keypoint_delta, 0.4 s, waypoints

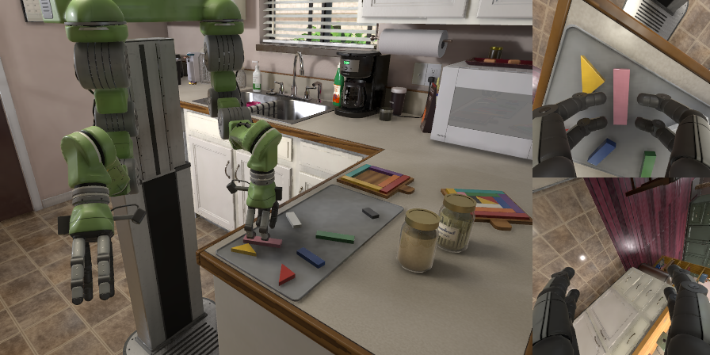R -288 428 489, 15 79 -60, 33 -61 -72, 126, tips 18 -74 147, 18 74 147, -18 74 147, -18 -74 147. L -11 520 816, 0 100 0, 25 0 97, 37, tips 18 27 131, 18 -27 131, -18 -26 130, -18 27 130. Base. Camera 1517, 0 41 91, 100 0 0

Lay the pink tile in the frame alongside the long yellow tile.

R500500500i500500500m500500500r500500500 L499521499498500489504500510t500495499i500506499m500505500r500495500 B499501500
